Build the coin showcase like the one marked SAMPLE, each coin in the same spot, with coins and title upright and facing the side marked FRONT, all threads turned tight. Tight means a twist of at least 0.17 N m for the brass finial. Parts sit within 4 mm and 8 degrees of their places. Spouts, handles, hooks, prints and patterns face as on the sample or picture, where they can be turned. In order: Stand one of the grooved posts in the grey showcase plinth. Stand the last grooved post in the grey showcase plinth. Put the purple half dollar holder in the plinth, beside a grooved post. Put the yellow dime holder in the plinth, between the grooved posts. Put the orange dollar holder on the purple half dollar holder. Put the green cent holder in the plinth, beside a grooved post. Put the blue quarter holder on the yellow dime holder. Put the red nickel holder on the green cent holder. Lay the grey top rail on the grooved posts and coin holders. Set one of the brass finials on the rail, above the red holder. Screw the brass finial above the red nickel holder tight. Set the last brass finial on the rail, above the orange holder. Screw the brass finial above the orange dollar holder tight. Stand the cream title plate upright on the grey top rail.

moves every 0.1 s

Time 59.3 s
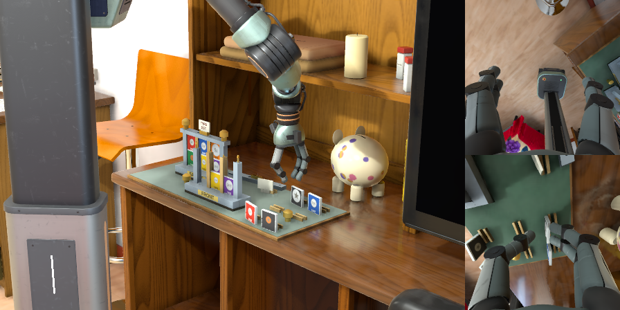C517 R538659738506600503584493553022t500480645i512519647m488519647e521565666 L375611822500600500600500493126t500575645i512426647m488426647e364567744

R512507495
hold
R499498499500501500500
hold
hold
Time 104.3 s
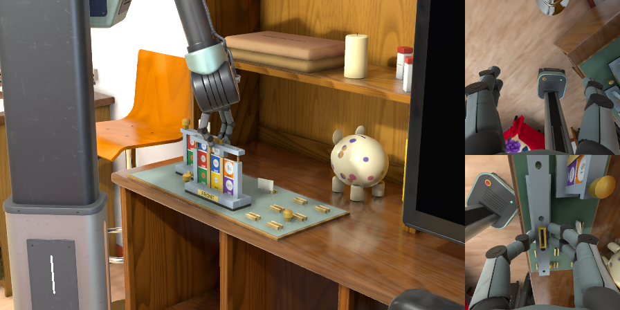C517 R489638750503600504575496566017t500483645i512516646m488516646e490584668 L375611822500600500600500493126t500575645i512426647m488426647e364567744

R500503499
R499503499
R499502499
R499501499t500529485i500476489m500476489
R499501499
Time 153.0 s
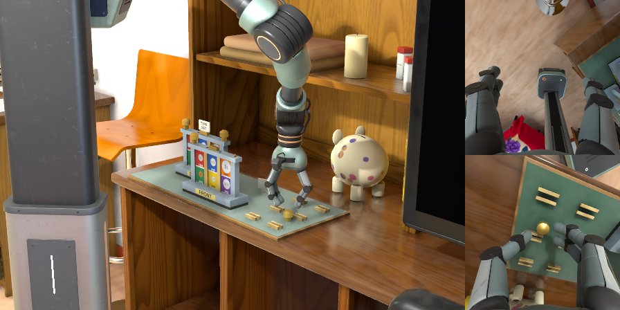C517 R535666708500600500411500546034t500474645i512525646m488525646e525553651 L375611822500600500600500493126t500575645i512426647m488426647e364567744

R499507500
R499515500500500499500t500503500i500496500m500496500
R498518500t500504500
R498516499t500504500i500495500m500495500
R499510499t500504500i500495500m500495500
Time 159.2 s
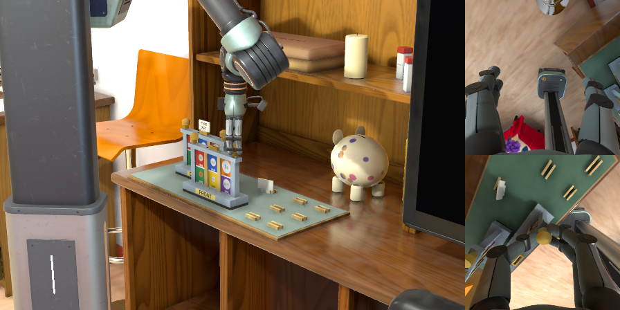C517 R501639736500600500479500402014t500484644i512514646m488515646e514568658 L375611822500600500600500493126t500575645i512426647m488426647e364567744

R499501498501555500500t500515494i500486494m500487495
R498501498500556500500t500513495i500489495m500489496
R498501499500556500500t500511496i500490497m500491497
R499501499500556500500t500511496i500492497m500492497
R499501499500556500500t500510497m500493498
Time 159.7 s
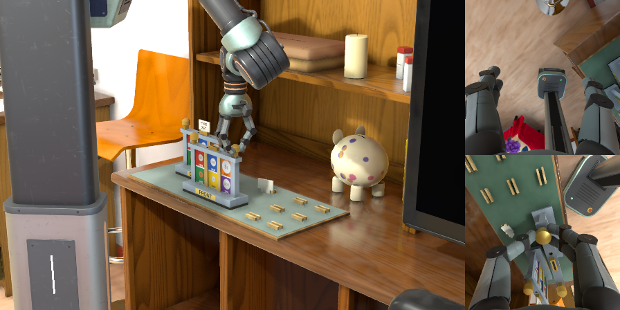C517 R501639735500600500411500454016t500483645i512515646m488515646e514568658 L375611822500600500600500493126t500575645i512426647m488426647e364567744

R499501499500556500500
R499501499500557500500i500492498
R499501499501555500500t500509497i500493498m500493498
R499501499501557500500m500494498
R499501499500555500500i500494498
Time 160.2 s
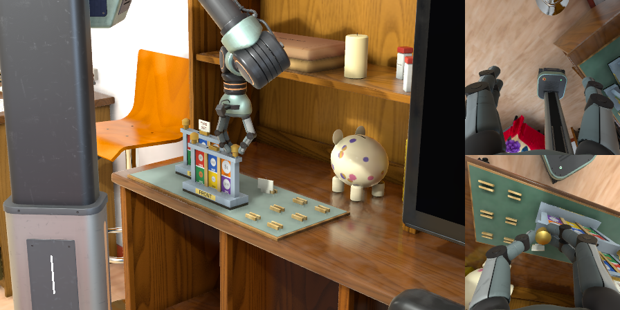C517 R501639735500600500412500548016t500482645i512515646m488515646e515567657 L375611822500600500600500493126t500575645i512426647m488426647e364567744

R499501499500555500500t500508498m500495499
R499501499500556500500
R499501499500556500500
R499501499500556500500t500507498i500495499
R499501499501557500500t500506498i500496499m500496499
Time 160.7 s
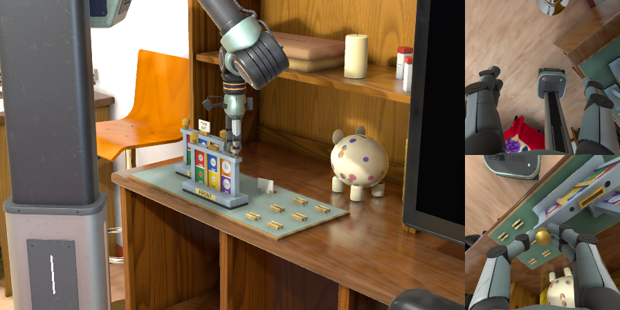C517 R501639735500600500500500600016t500482645i512515646m488516647e514568657 L375611822500600500600500493126t500575645i512426647m488426647e364567744

R499501499501555500500t500505498m500497499
R499501499500556500500t500504499i500497499
R499501500500556500500m500498499
R499501500500557500500m500497499
R499501499500557500500t500505498
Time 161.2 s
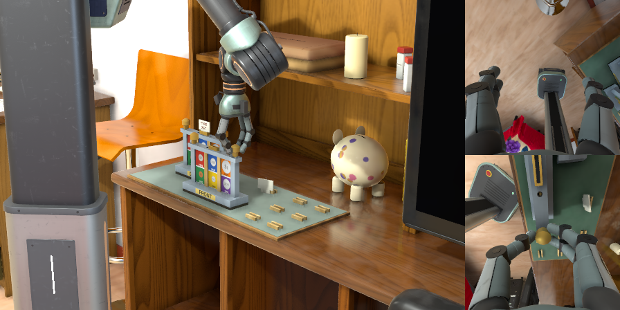C517 R501639735500600500583500556017t500482645i512515646m488516646e514568657 L375611822500600500600500493126t500575645i512426647m488426647e364567744

R500501499500555500500t500506498i500496498m500496499
R500501499500557500500
R500501499500556500500t500507498i500494498m500495499
R500501499501557500500t500509497i500493498m500493498
R500500499501556500500i500492498
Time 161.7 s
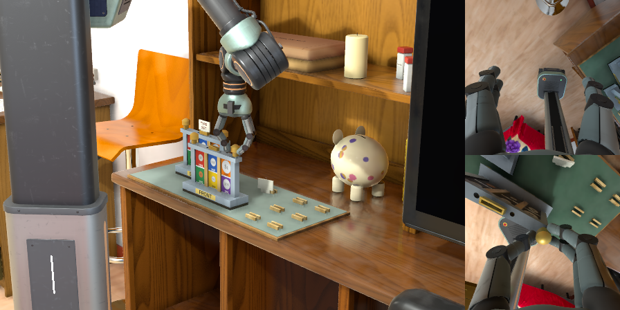C517 R501639735500600500596500472016t500483645i512515646m488516646e514568658 L375611822500600500600500493126t500575645i512426647m488426647e364567744

R500501499500556500500t500507498i500494499m500495499
R500501499500556500500t500502499i500498499m500498499
R499501499500553500500t500499500i500501500m500501500
R499501498500534500500t500498500i500503500m500502500
R499500499500514500500t500497500i500504500m500504500
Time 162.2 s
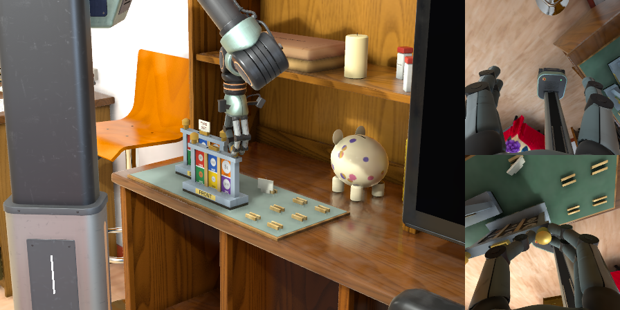C517 R501639735500600500539500408020t500481645i512517646m488518646e514568658 L375611822500600500600500493126t500575645i512426647m488426647e364567744

Rt500496500i500504500m500504500
hold
R499499498500497500500i500502500m500502500
R499499498500479500500i500502500
R499498498500458500500m500501500
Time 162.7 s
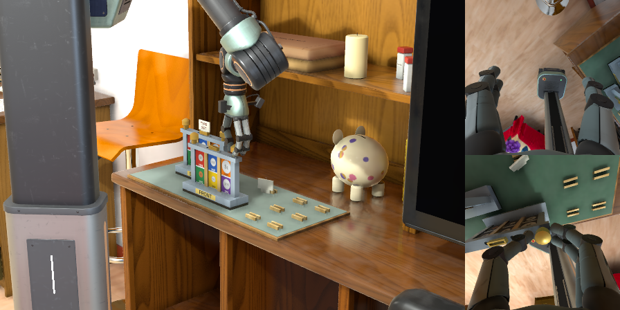C517 R501639735500600500556500417027t500477645i512521646m488521646e514568657 L375611822500600500600500493126t500575645i512426647m488426647e364567744

R499498499500447500500
R499498498500445500500
R499499498500444500500
R499499498500445500500
R499499499500443500500
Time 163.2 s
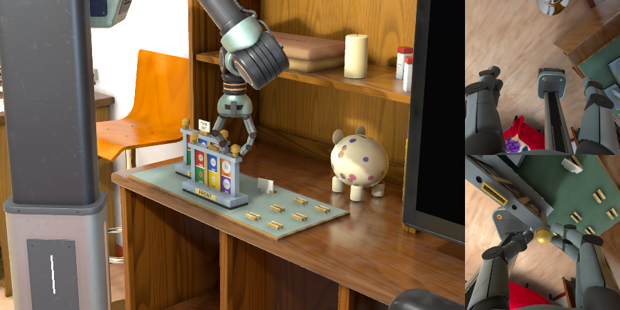C517 R501639735500600500600500500028t500477645i512522646m488522646e514568657 L375611822500600500600500493126t500575645i512426647m488426647e364567744

R499499499500444500500
R499499499500444500500
R499499499500445500500
R499499499500444500500
R500499499501445500500
